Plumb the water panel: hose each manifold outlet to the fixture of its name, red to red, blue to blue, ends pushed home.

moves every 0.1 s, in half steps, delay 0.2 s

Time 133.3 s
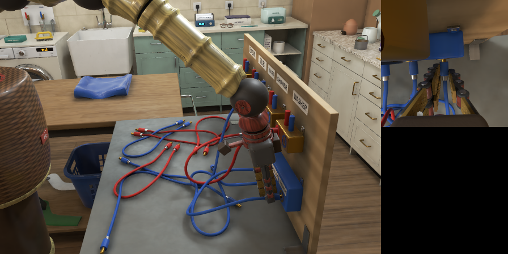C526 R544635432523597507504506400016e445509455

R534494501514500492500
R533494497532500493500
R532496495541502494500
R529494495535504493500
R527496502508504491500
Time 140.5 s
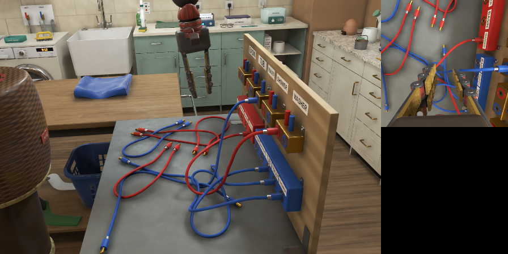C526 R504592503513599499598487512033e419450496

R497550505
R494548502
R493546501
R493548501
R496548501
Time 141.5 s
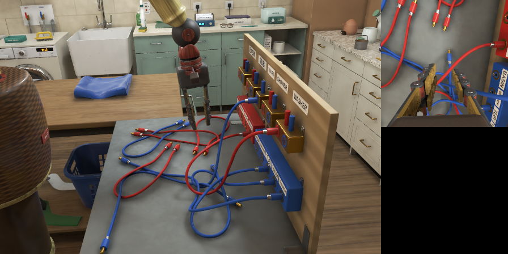C526 R503620505513599499598488512033e430467498

R496548501
R496548501
R497548502
R498548501
R500548497
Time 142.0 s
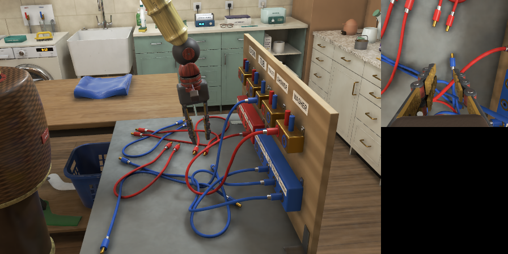C526 R503633506513599499598488512033e435477499

R511542494
R517540489
R526534485
R529532482
R532528483
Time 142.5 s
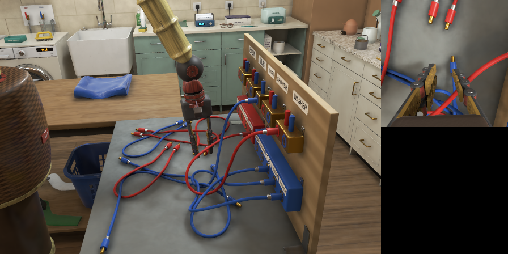C526 R506646505512599499598488512033e440488499

R529530485
R518528491
R506524495
R503520498
R502516499
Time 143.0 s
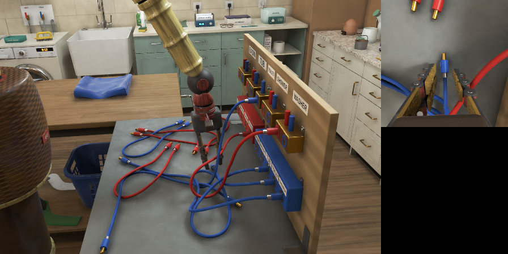C526 R513654502512599499598488513033e444498497

R499508498
hold
hold
R499498496
R499502496502500499467
hold
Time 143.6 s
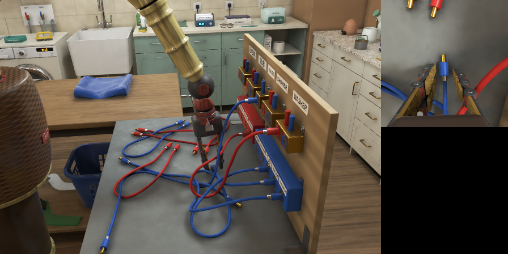C526 R513657502513599499598487512033e444501497

R498498497
hold
hold
hold
hold
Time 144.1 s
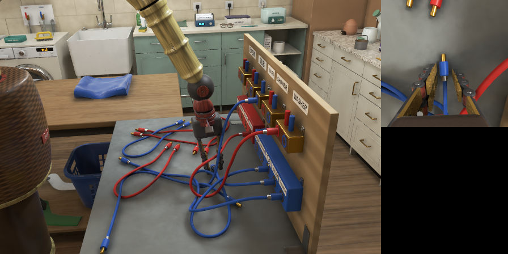C526 R513657501513599499598487512024e444501497

hold
hold
hold
hold
hold
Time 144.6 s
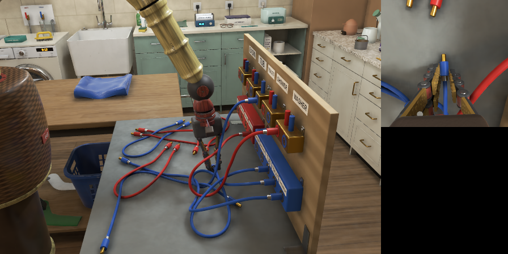C526 R513657501513599499598487512016e444501497

hold
hold
R496490498
R494482499
R488472504
R481464508
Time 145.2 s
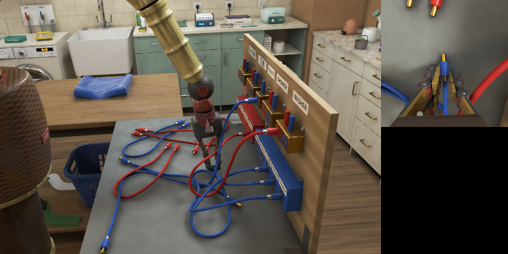C526 R513657501514599499598487512016e444499497

R476454511
R471450515
R473446514
R477442510
R484440505
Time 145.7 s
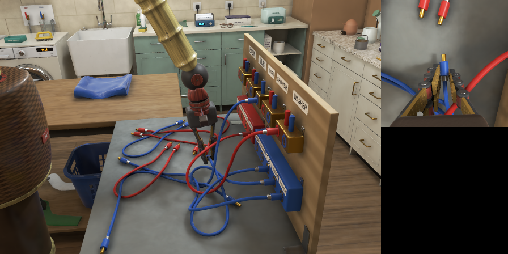C526 R508647505514599499598486512016e440488499

R487438500
R492436496
R495434494
R495436494
R498434494
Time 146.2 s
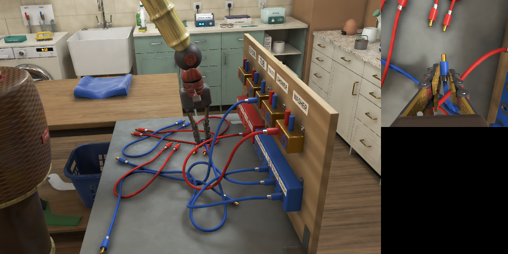C526 R505631506514599500598486512016e434475499

R498434494498500501500
R499434493
R497436492
R495436491
R498434491
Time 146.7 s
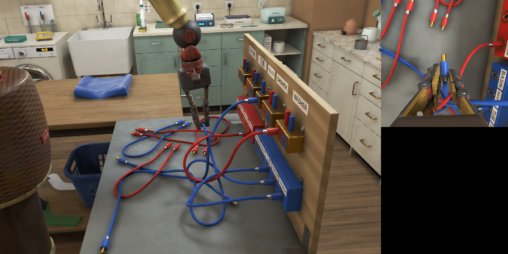C526 R504615504513599499598487512016e427463497

R497434492
R498436494
R498436494500502500500
R500440497501510502500
R503448500504522502500
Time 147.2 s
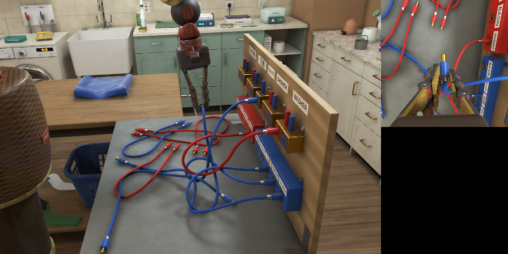C526 R504599503513599499598487512016e420453496

R508460507507538502500
R510470513510554503500
R513480520512568503500
R514486525516576500500
R517490528518582496500
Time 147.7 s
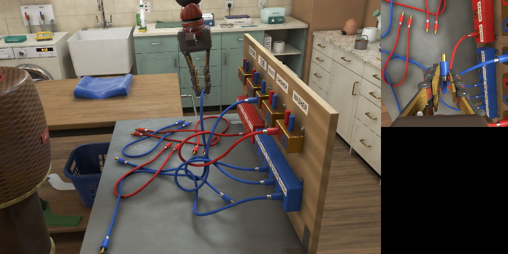C526 R506589505512599501597489479016e418451496

R518490529518582494500
R519494531518582491500
R522498534516580488500
R526506536516576485500
R528512536515568483500
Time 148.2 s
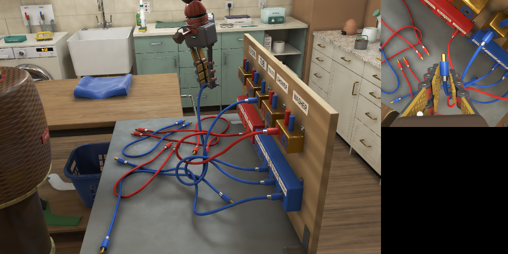C526 R512588513519598506557494418016e418451499

R532522531512556483500
R534528527509540485500
R531530517507524489500
R526526507502510493500
R518516501500504497500
